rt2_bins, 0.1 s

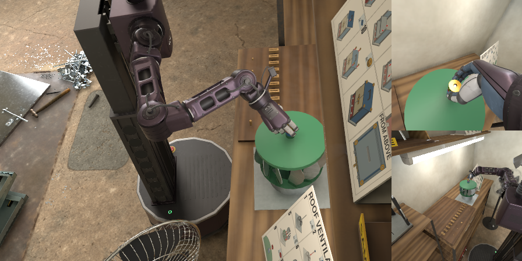R 479 -440 273, 39 17 -91, 40 -91 0, 27, tips 14 19 104, 19 58 105, 5 59 105, -8 34 50, -18 34 46. Base. Camera 380 -1284 1356, -13 62 -77, 98 -2 -18

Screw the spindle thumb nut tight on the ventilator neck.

0 128 127 128 124 136 163 171 128 128 128 128 128 128 128 128 128 128 128 128 128 128 128 128 128 128
